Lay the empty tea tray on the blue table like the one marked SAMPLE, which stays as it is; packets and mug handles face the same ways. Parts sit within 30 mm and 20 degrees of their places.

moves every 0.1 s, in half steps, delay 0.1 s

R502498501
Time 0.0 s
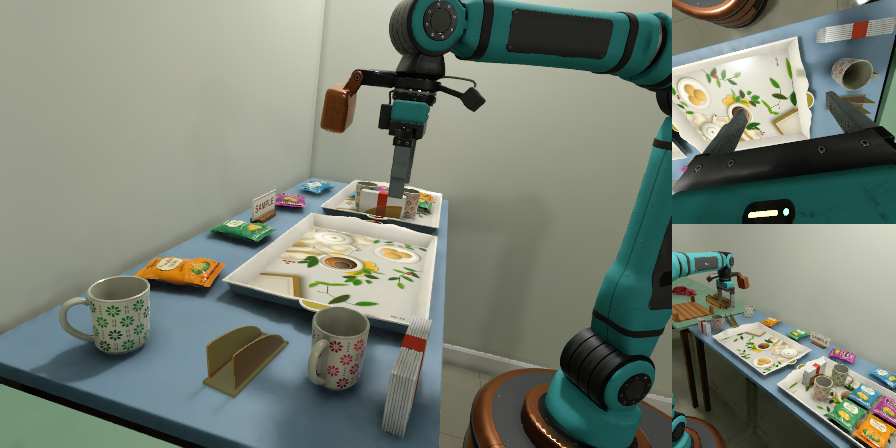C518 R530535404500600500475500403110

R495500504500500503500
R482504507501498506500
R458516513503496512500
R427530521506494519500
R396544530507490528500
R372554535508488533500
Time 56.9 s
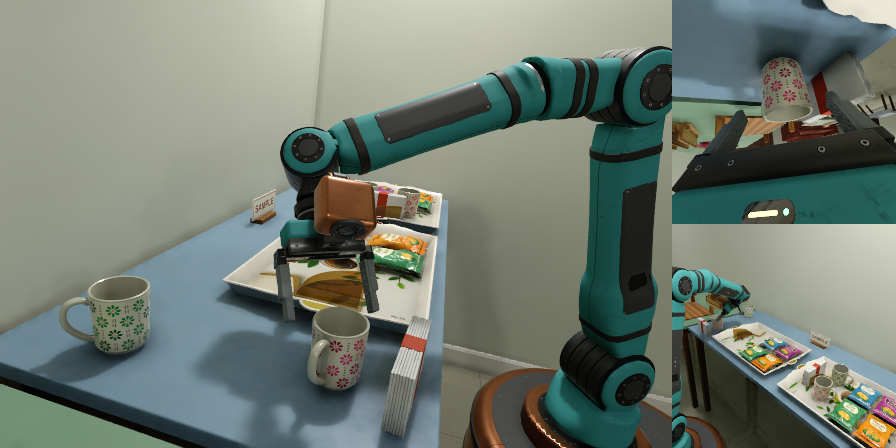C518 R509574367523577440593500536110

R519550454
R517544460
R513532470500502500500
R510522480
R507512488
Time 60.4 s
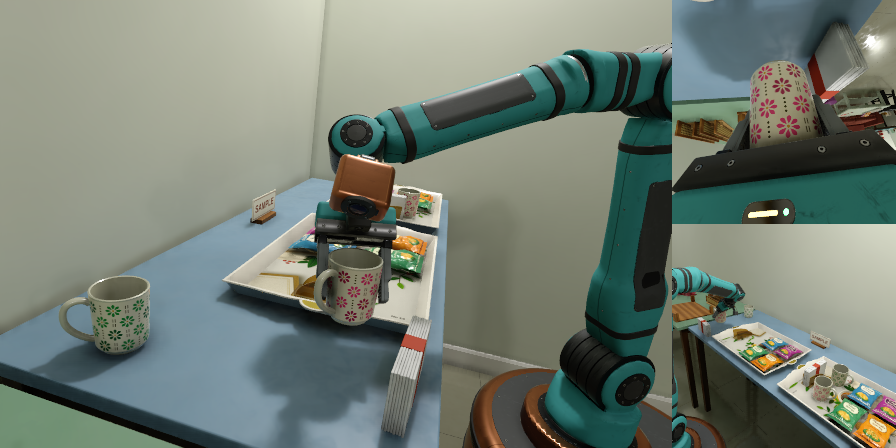C518 R515565372496576436600499494071

R515462601500614503500
R516470606500614503500
R517480608500610503500
R518486606500606503500
R519490599500598503500
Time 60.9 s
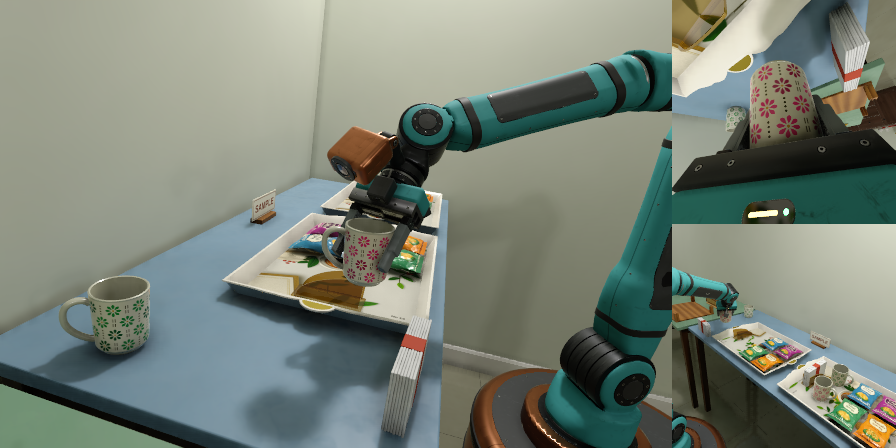C518 R517559391455577454571499429071

R519492592500590503500
R520494587502584501500
R520494584502580501500
R521496583502580501500
R522496584502580501500
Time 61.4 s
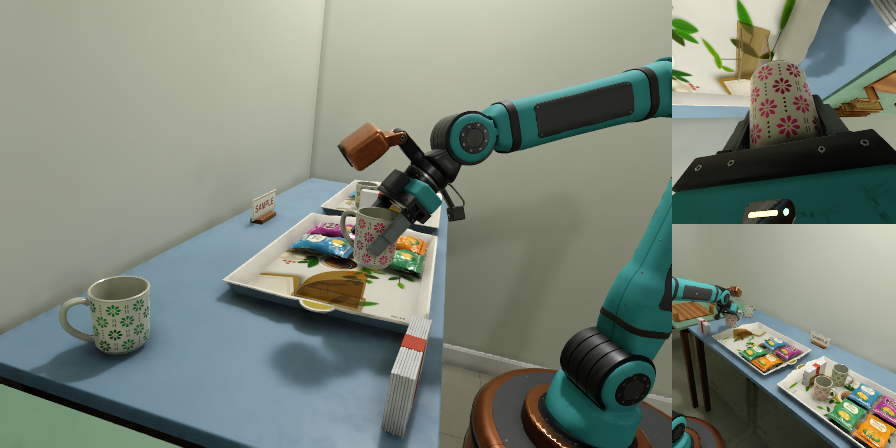C518 R520559408437577486521499402071

R522500584502584501500
R524506585502586501500
R527518585502592501500
R530532584502600501500
R529548579502602501500
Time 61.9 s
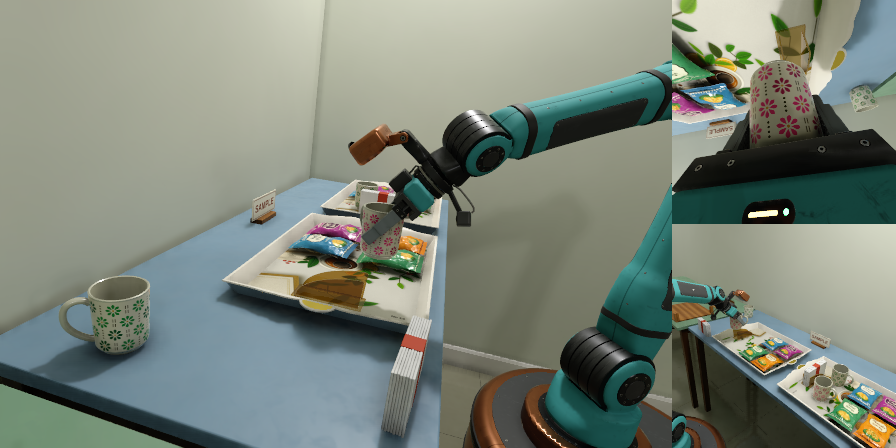C518 R523560422438577517473499404071

R526564569503598500500
R522574554503582500500
R519578539503564500500
R514574525503542500500
R509564514503524500500
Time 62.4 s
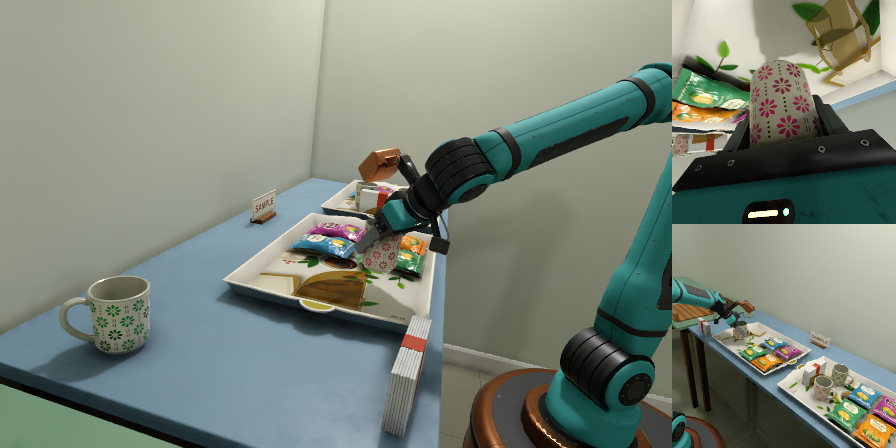C518 R527572434458577548424499435071

R505550506
R503536502500504500500
R502522501500502500525
hold
hold
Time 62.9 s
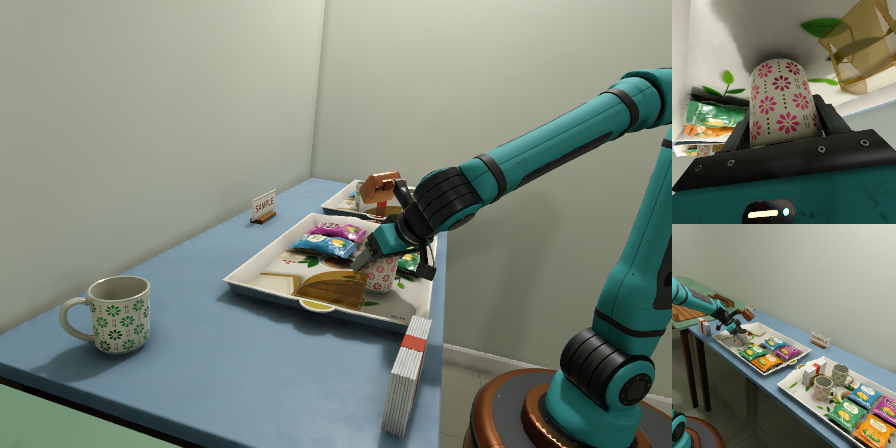C518 R528582436463576553418500443095

hold
hold
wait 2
R504490498
R505480496
R506460492500498500500
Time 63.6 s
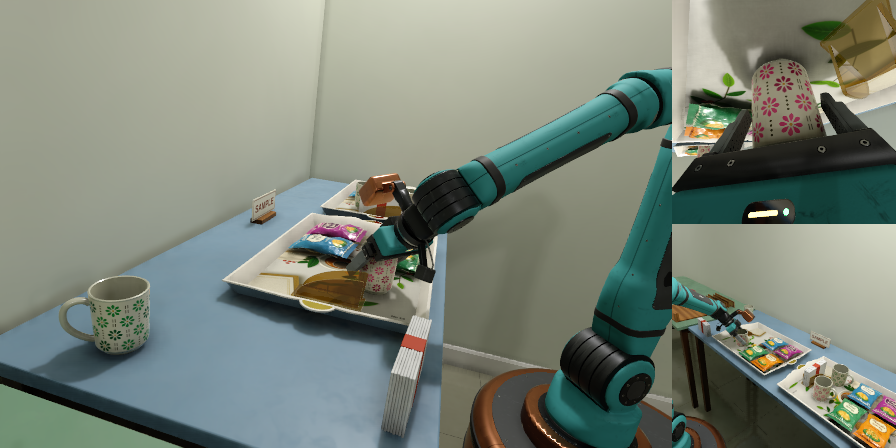C518 R528583436464576553417500444096

R508440486500494500500
R507418478500482500500
R508404469500466500500
R506400455499446502500
R506402442499428502472
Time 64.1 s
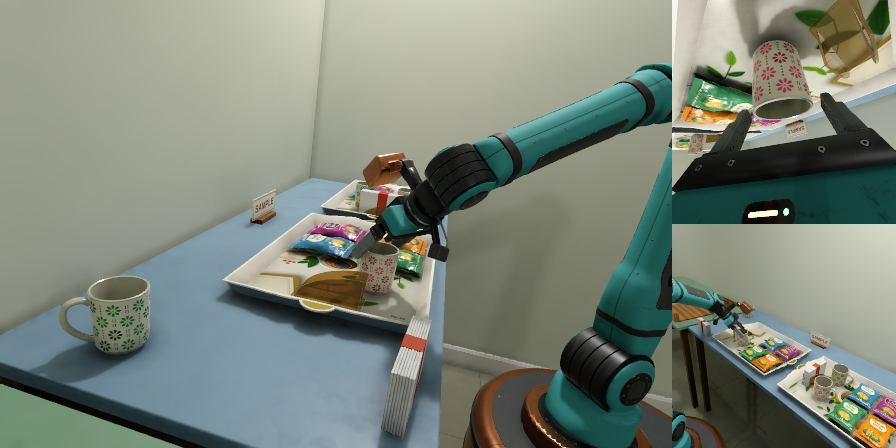C518 R529570432459576550424500436096

R503416425500410503500
R503434412500398503500
R504454401500396503500
R506470395499398504500
R507482393499404504500
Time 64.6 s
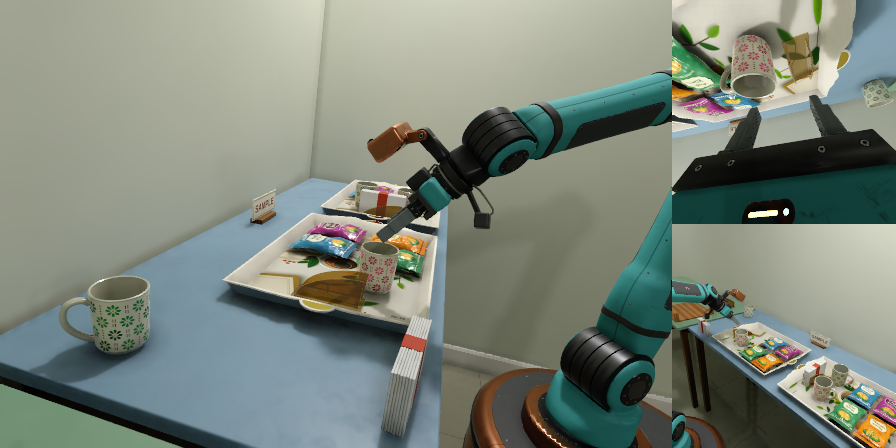C518 R530557418438577518472501404068

R509490394498408503500
R511494398498412503500
R512498400498414503500
R514502401498414503500
R515506399498414503500
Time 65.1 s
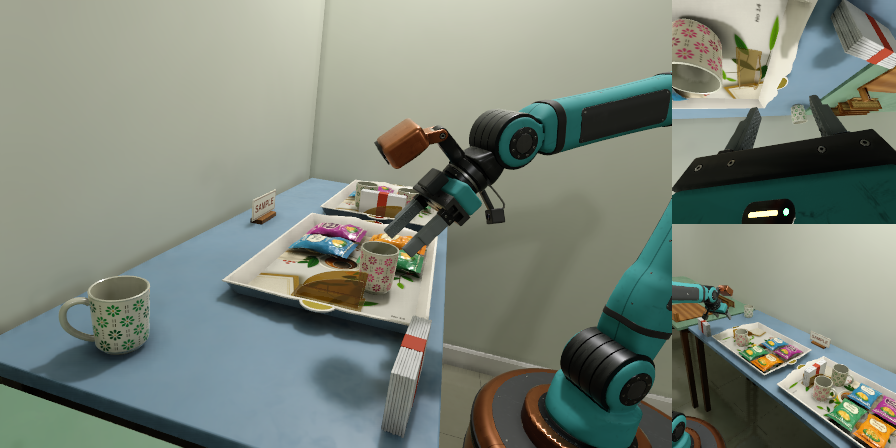C518 R532556398438576481530501405068

R518510396496410502500
R520514393496408502500
R520522393494408501500
R518528396494412501500
R514534408496426499500
